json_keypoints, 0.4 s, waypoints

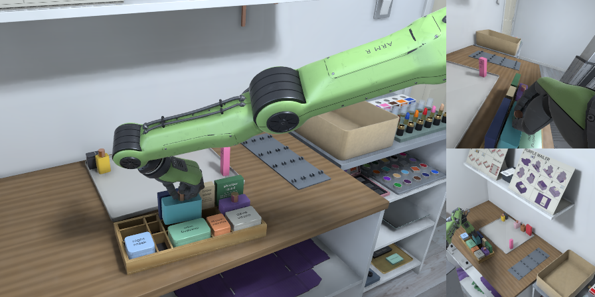R 332 -618 119, -12 -28 -95, -94 34 2, 11, tips 16 34 125, 23 60 126, 6 59 125, -10 43 56. Base. Camera 752 36 662, -56 -68 -48, -78 63 2
{"arm": {"points": [346.7, -584.9, 233.6, 346.4, -623.3, 118.8, 317.2, -612.7, 119.6], "thumb": [15.9, 33.6, 124.6], "index": [23.4, 60.5, 125.7], "middle": [6.4, 58.9, 124.7], "ring": [-10.0, 42.8, 55.7]}, "base": [0.0, 0.0, 0.000]}

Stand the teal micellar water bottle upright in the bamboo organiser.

{"arm": {"points": [347.6, -585.5, 229.2, 342.1, -622.1, 114.6, 323.3, -615.3, 115.1], "thumb": [17.9, 49.6, 119.6], "index": [22.2, 49.8, 122.0], "middle": [5.8, 53.1, 122.0], "ring": [-10.0, 42.6, 55.7]}}
